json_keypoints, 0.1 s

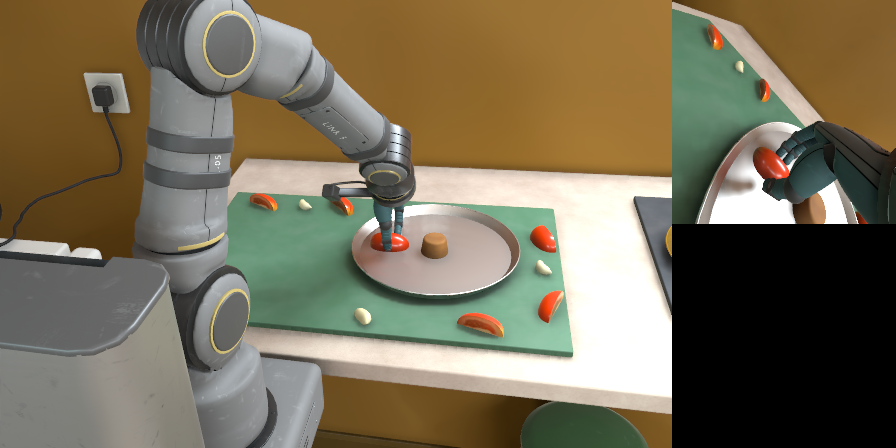R 436 -146 920, 0 0 -100, 100 1 0, 30, tips 13 18 104, 18 60 106, 3 60 106. Base. Camera -423 -284 1461, 83 22 -51, 22 -97 -5
{"arm": {"points": [435.9, -145.4, 1039.7, 411.2, -146.1, 919.7, 461.0, -145.6, 919.8], "thumb": [12.7, 17.6, 104.3], "index": [18.2, 60.0, 105.7], "middle": [3.3, 59.9, 105.6]}, "base": [0.0, 0.0, 0.000]}

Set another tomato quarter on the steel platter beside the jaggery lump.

{"arm": {"points": [425.5, -155.0, 1064.6, 393.3, -155.5, 944.5, 458.2, -155.4, 944.6], "thumb": [12.7, 11.1, 104.2], "index": [18.2, 68.2, 105.6], "middle": [3.3, 68.1, 105.6]}, "base": [-0.1, 0.0, 0.000]}
